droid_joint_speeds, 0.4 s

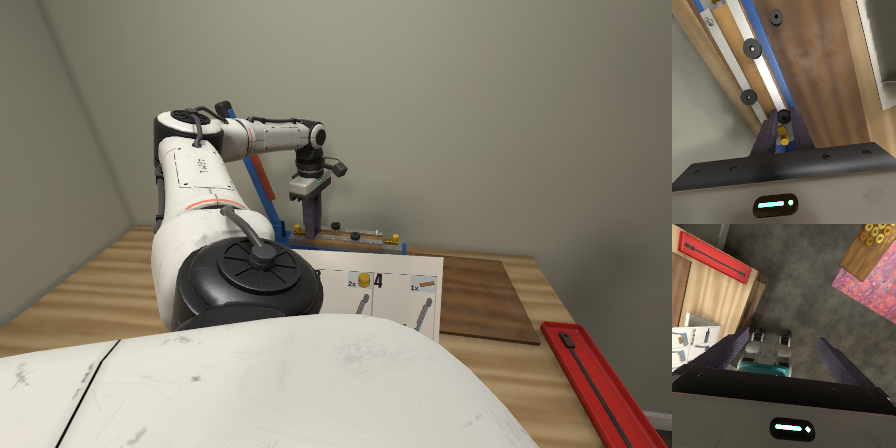R joints 127 14 -84 68 -60 115 -118, 435 -72 460, 0 0 -100, 0 -100 0, 128. L joints 70 112 -87 67 103 -79 99, 148 761 120, 0 0 -100, -58 -81 0, 23. Torso joints 393. Base. Head 80 32. Camera 87 88 564, 15 83 -53, 98 -18 0

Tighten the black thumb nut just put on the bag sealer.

[0.00, 0.00, 0.00, 0.00, 0.00, 0.00, 0.00, 0.00, 0.02, 0.00, -0.01, 0.00, -0.03, -0.01, -1.05, 0.90, 0.000, 0.000, 0.000, 0.000, 0.00, 0.00]
